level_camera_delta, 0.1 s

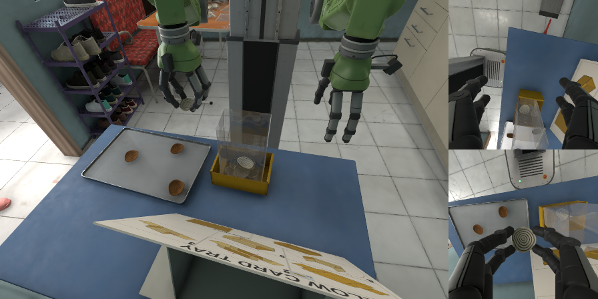R -109 321 474, -1 100 0, 93 1 -38, 29, tips 18 -22 147, 18 23 146, -18 23 147, -18 -22 146. L 234 339 411, 0 100 0, -11 0 -99, 120, tips 19 68 146, 18 -68 147, -18 -68 147, -18 68 146. Base. Camera 555, -4 73 68, 100 5 0

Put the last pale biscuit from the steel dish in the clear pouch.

R552489481500495499485t500502499i500497499m500496499r500502499 L500500500500500500501t500500500i500500500m500499500r500499500 B500500500
